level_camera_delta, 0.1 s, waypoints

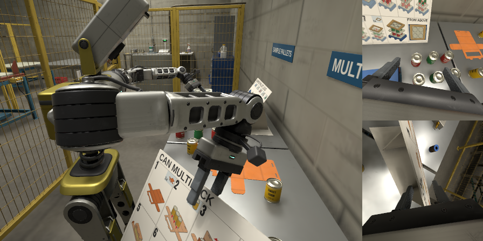R 39 318 352, -41 87 -28, -72 -50 -48, 49. L 130 359 1302, 66 67 -34, -46 0 -89, 110. Base. Camera 563, -1 37 93, 100 2 0

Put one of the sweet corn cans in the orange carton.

R500500500 L508511476
